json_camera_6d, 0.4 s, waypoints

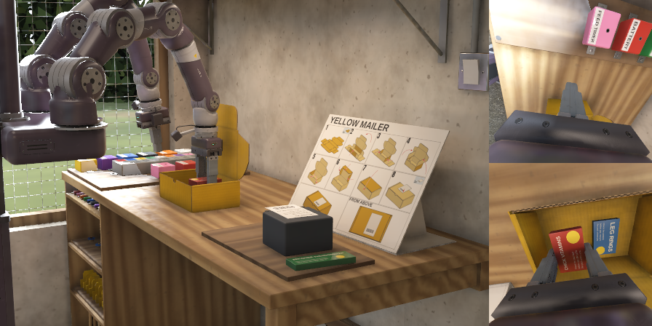R -108 47 1988, 1 99 17, -53 -14 83, 51. L -274 -48 2194, 12 96 26, 87 -23 44, 0. Base. Camera 1316, 0 -98 -17
{"right": {"position": [-0.108, 0.047, 1.988], "rotation": [-0.846, 0.096, -0.524, -0.533, -0.139, 0.835], "gripper": 0.051}, "left": {"position": [-0.274, -0.048, 2.194], "rotation": [-0.484, -0.169, 0.858, 0.866, -0.231, 0.443], "gripper": 0.000}, "base": [0.000, 0.000, 0.000]}

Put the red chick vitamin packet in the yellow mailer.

{"right": {"position": [-0.107, 0.093, 2.004], "rotation": [-0.875, 0.093, -0.475, -0.484, -0.151, 0.862], "gripper": 0.049}, "left": {"position": [-0.273, -0.048, 2.194], "rotation": [-0.484, -0.170, 0.858, 0.866, -0.230, 0.443], "gripper": 0.000}, "base": [0.000, 0.000, 0.000]}
